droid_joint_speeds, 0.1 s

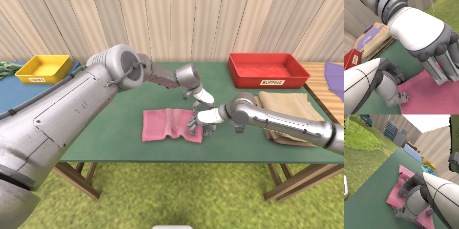R joints 42 55 -60 115 80 -44 -25, 545 -124 30, 2 12 -99, 16 98 12, 35, tips 14 25 134, 25 77 135, 7 76 135, -11 77 131. L joints 93 5 -138 45 8 42 87, 658 -144 28, 2 12 -99, 16 98 12, 35, tips 14 -25 134, 25 -76 135, 6 -77 135, -11 -77 131. Torso joints 738. Base. Head 0 49. Camera 135 -2 634, 66 0 -76, 0 -100 0

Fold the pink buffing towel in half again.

[0.00, 0.00, 0.00, 0.00, 0.00, 0.00, 0.00, 0.66, 0.000, 0.000, 0.000, 0.000, 0.000, 0.000, 0.000, 0.000, 0.000, 0.000, 0.000, 0.000, -0.02, -0.01, -0.01, -0.02, 0.00, 0.00, -0.01, 0.66, 0.000, 0.000, 0.000, 0.000, 0.000, 0.000, 0.000, 0.000, 0.000, 0.000, 0.000, 0.000, 0.000, 0.000, 0.000, 0.00, 0.00, 0.00]
